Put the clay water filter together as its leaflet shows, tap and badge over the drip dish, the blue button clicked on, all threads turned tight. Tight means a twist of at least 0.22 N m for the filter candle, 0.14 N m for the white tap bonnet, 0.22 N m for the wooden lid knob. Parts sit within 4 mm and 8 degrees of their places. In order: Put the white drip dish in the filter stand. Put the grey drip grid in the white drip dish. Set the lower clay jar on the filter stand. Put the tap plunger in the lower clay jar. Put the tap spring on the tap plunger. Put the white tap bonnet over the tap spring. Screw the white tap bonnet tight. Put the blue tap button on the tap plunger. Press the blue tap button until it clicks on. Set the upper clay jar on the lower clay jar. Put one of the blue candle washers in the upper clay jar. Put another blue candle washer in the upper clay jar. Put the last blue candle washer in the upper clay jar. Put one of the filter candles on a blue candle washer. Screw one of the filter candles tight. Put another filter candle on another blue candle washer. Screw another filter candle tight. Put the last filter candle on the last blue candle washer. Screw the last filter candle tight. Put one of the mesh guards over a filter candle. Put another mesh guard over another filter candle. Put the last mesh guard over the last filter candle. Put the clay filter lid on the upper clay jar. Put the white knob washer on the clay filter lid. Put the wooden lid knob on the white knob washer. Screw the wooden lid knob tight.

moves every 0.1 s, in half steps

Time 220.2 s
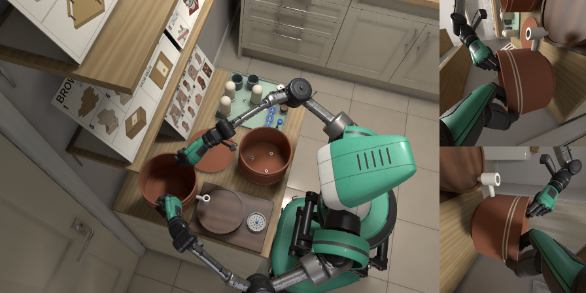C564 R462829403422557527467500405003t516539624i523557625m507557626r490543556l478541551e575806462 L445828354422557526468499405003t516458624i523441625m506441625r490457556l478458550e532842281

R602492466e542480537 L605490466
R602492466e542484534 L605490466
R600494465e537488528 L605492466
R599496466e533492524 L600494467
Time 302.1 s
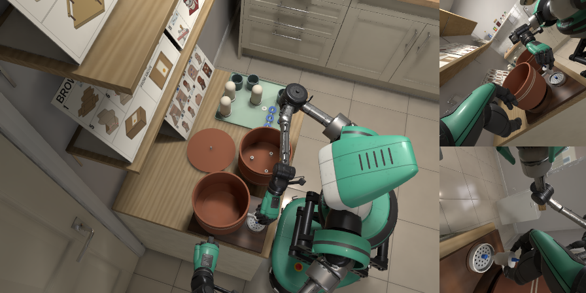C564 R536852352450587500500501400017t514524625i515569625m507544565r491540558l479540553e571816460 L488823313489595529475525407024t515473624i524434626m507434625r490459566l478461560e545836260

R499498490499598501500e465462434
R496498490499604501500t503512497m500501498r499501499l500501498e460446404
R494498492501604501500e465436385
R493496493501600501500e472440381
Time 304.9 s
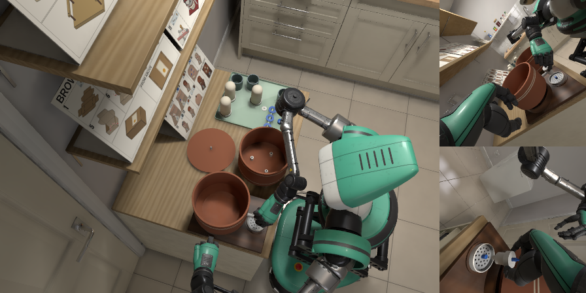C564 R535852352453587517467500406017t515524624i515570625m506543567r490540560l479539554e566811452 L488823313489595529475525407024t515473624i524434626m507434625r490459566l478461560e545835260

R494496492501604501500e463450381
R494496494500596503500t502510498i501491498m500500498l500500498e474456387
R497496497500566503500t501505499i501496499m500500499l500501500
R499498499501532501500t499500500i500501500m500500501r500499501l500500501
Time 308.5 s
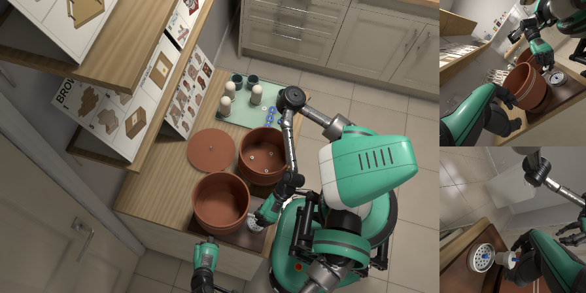C564 R536852352451587508485501401024t514519624i515573625m506543568r491540560l479540555e567812454 L488823313489595529475525407024t515473624i524434626m507434625r490459566l478461560e545836260

R500500508499408499500i500501500m500500505r500500503l501499503
R499500507499412499500i500501500m500500504r499501503l501499503
R497498506499412499500t500505500i499497500m500500504r499501505l500499504e494576506
R496500507499412499500
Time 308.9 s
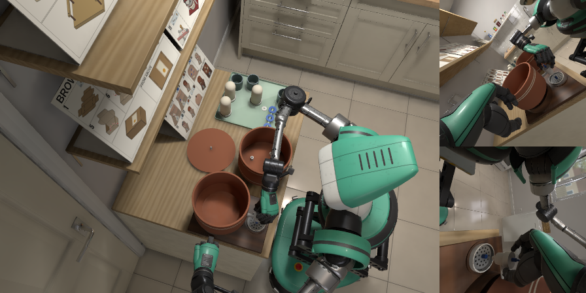C564 R536852352453587482538501408024t515520624i515574625m506543573r490540564l479539558e571822461 L488823313489595529475525407024t515473624i524434626m507434625r490459566l478461560e545836260

R497500506497424497500t500505500i500496500r500500502l500500501
R499498501499456499500t500499500i500496500
Rt500499500i500496500
R503500497t500505499i500497500
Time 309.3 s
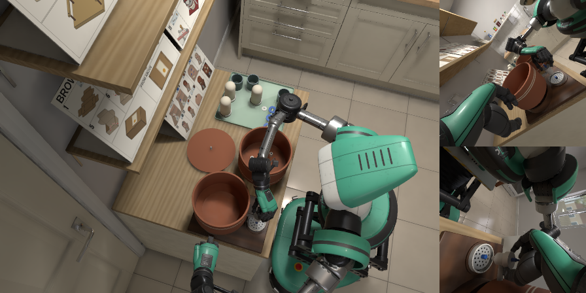C564 R535852352463586466568500426020t515521625i515569625m506543574r490540566l479539560e568830458 L488823313489595529475525407024t515473624i524434626m507434625r490459566l478461560e545836260

Rt500511498i501494499m500500498r500500497l500501498
Rt501513498i502491498m500500497l501500497
Rt501514497i502490497m500500497r500500497l501500497
Rt502520495i502483495m500500497r500500497l501501497
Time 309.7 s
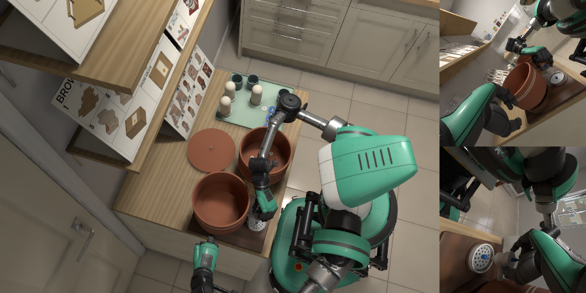C564 R535852352463587466567500426017t515523624i516568625m506543571r490540563l479539557e568830458 L488823313489595529475525407024t515473624i524434626m507434625r490459566l478461560e545836260

R501500499500504500500t502523494i502481494m500500497r500500497l501500498
R503500497500516500500t502524493i502480494m500500497r500500497l500500498
R503500497500532500500m500500497r500500497l500500498
R504498496500544500500m500500497l500500498e514468520
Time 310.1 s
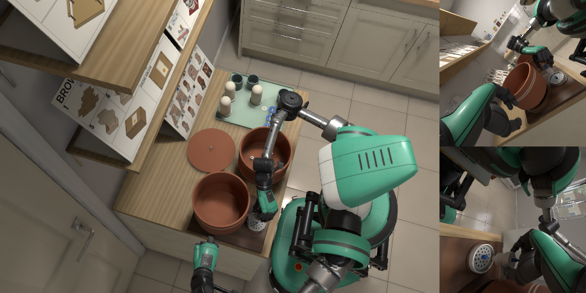C564 R536852352459587472556500417017t512523624i515567625m506543567r490540559l479540554e569829459 L488823313489595529475525407024t515473624i524434626m507434625r490459566l478461560e545836260

R503498494500548500500t505525493m500500497r500501497l500501498
R501498496500540500500
R499498499499528501500t507525493m500501498l500501499
R497498500499520501500
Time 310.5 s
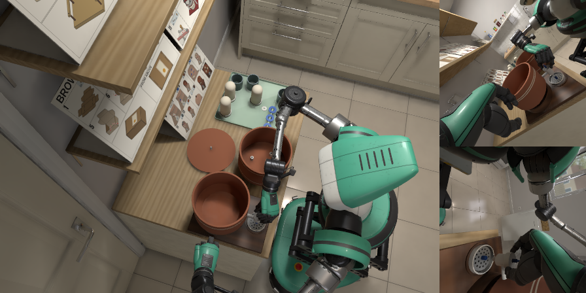C564 R536852352453587483534500406016t511524624i515567625m506544564r490541557l478541552e571823461 L489823313489595529475525407024t515473624i524434626m507434625r490459566l478461560e545836260

R497500500500518500500t508524493m500501499r500501499l500501499
R500500500500500500500
hold
Rt509523493m500501499r499502499
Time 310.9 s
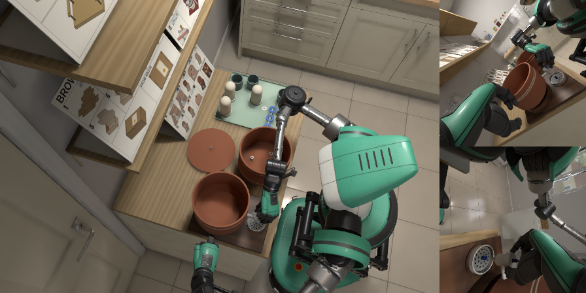C564 R536852352453587483533500406016t512525624i515568625m506544563r490542556l478541551e571822461 L488823313489595529475525407024t515473624i524434626m507434625r490459566l478461560e545836260

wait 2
Rt508522494i502482495
Rt504511498i501491498
Rt499500500i501500500
Rt500499500i500501500
Rt501499500i500501500
Rt501499500i499502500
Rt501497500i500503500
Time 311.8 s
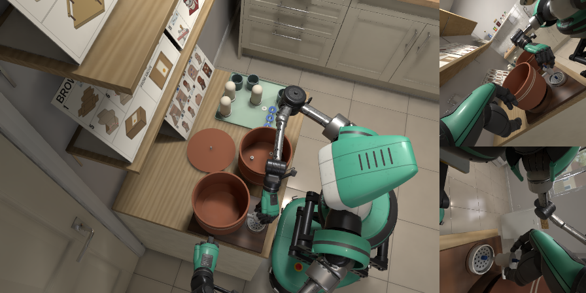C564 R536852352453587483533500406021t512522624i515571625m506545562r490543556l478542551e571822461 L488823313489595529475525407024t515473624i524434626m507434625r490459566l478461560e545836260

Rt502494500i500506500m500499505r500498503l500499501
Rt502496500i500505500m500498507r501496504l501498505
Ri500502500m500499508r500499505l500499504
Rt501500500i499500500m500500506r500499503l500499503
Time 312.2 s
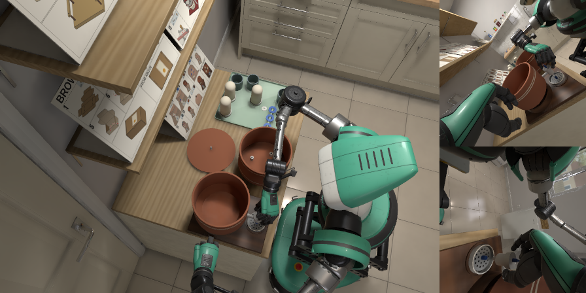C564 R536852352453587483533500406027t514518624i516575625m506544570r490541560l478540555e571822461 L488823313489595529475525407024t515473624i524434626m507434625r490459566l478461560e545836260

Rm500500505r500500502l500500502
Rr500500502
Rr500500502l501500502
Rr500500502
Rt500501500r500500504l501499503
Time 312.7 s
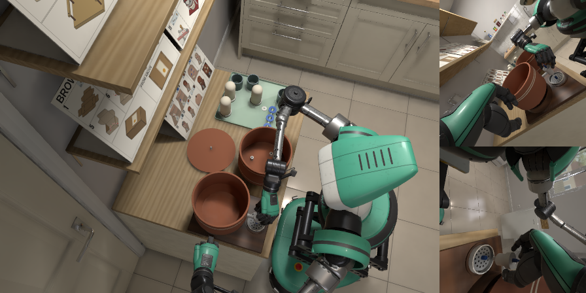C564 R536852352453587483533500406026t515518624i515575625m506543574r490540563l478540557e571822461 L488823313489595529475525407024t515473624i524434626m507434625r490459566l478461560e545836260

Rt500505500i500495500
Rr500500502
Rt500505500i500495500
Rt500504500i500495500
Rt501504499i501496499
Rt501512497i502488497m500500498r500500497l500501498
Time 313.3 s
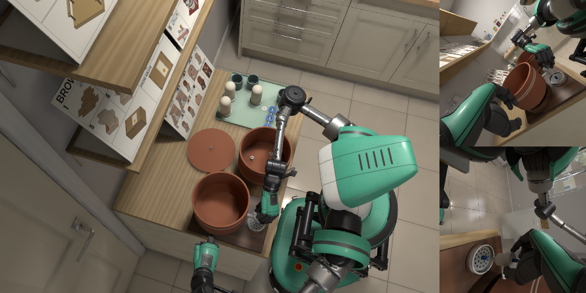C564 R536852352453587483533500406018t515523625i515570625m506543574r490540566l479539560e571822461 L488823313489595529475525407024t515473624i524434626m507434625r490459566l478461560e545836260

Rt501516496i502485496m500500497l501500497
Rm500500497r500500497l501500497
Rt502516496i502484496m500500497r500500497l501501497
R503498503t502517496m500500497r500500497l501500497
